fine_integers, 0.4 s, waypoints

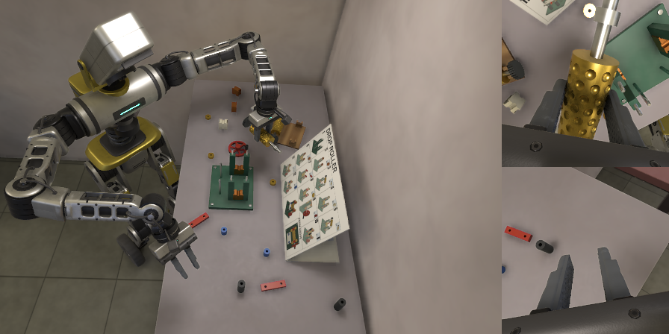R 623 -181 234, 60 -2 -80, -3 -100 0, 29. L 417 326 227, 0 -1 -100, -10 -99 1, 42. Base. Camera 938 -341 1166, -38 46 -80, 71 70 6
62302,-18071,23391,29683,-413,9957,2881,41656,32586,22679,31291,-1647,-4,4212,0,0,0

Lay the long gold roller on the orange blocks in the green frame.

62251,-18129,23479,29690,-418,9979,2881,42329,23301,22407,29835,-9646,-5,3206,0,1,2
